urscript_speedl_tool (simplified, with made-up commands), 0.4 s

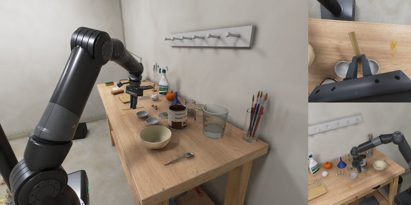R -145 361 867, -15 98 -14, -68 0 74, 15. Camera 472, -2 37 93, 100 6 0

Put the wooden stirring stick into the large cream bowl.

speedl(in_tool([0.090, -0.213, -0.027, 0.13, 0.35, -0.47]), a=5)
rq_move(255)
